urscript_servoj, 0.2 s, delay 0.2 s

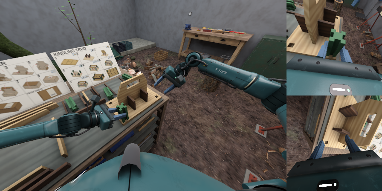R joints 77 49 -74 92 -77 67 -128, 527 -151 152, 14 56 -81, 19 79 58, 68. L joints 63 62 -91 131 -155 25 45, 417 76 98, 53 -70 -48, -80 -60 0, 38. Torso joints 419. Base. Head -6 43. Camera 111 -8 492, 73 -7 -68, -10 -100 0
servoj([1.3444, 0.8598, -1.2912, 1.6110, -1.3462, 1.1770, -2.2336]) # right
rq_move(98) # right
servoj([1.0980, 1.0831, -1.5802, 2.2786, -2.6985, 0.4396, 0.7819]) # left
rq_move(168) # left
set_torso([0.419])
set_base([0.000, 0.000, 0.0000])
set_head([-0.0966, 0.7501])

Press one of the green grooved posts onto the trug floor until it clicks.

servoj([1.3446, 0.8567, -1.2914, 1.6050, -1.3451, 1.1789, -2.2360]) # right
servoj([1.0460, 1.0708, -1.5553, 2.2555, -2.6964, 0.4375, 0.7573]) # left
rq_move(254) # left
set_torso([0.418])
set_base([0.000, 0.000, -0.0003])
